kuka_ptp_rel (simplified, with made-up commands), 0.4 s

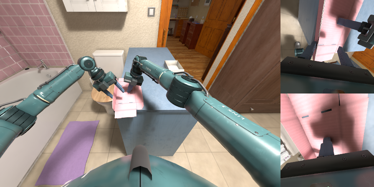R joints 82 -14 -76 16 -88 78 -159, 603 76 875, -3 37 -93, 11 -92 -37, 0. L joints 61 37 -51 89 86 -87 49, 523 133 922, 5 -49 -87, 10 -87 49, 67. Torso joints 354. Base. Head 0 42. Camera 111 0 1289, 74 0 -67, 0 -100 0

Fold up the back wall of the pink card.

R: PTP_REL {A1 0.05, A2 -0.21, A3 0.03, A4 -0.45, A5 0.03, A6 0.01, A7 -0.23}
L: PTP_REL {A1 0.04, A2 -3.11, A3 -1.25, A4 -0.83, A5 -1.97, A6 1.13, A7 1.75}
L: GRIP(66.3)
